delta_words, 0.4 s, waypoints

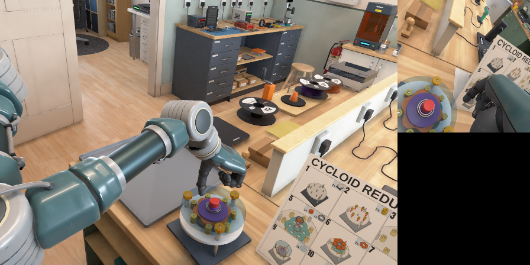R 96 441 514, 0 100 0, 90 0 43, 42, tips 15 7 125, 15 86 125, 6 44 74, -10 40 66, -21 39 59. Base. Camera 659, 6 51 86, 99 -12 0

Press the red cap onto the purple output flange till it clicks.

done
